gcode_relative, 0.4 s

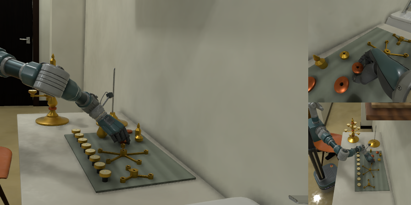R 488 -519 22, 50 -7 -86, -13 -99 0, 34, tips 16 12 125, 15 78 126, 6 43 74, -10 40 66, -22 40 59. Base. Camera -601 -1403 495, 81 55 -20, 57 -82 7

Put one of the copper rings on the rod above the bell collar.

G91 G1 X0.2 Y-1.0 Z-0.7 A0.0 B0.0 C0.0 S13.2
M100 (thumb) -0.3 4.0 0.1
M100 (index) -0.2 -5.9 0.2
